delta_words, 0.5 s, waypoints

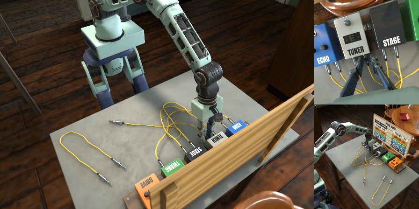R 175 711 464, 9 98 -16, -85 -1 -53, 26. Base. Camera 769, -2 75 66, 100 2 0

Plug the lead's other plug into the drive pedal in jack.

R left 30 up 37 away 13 cw 11 open 7 B500500500
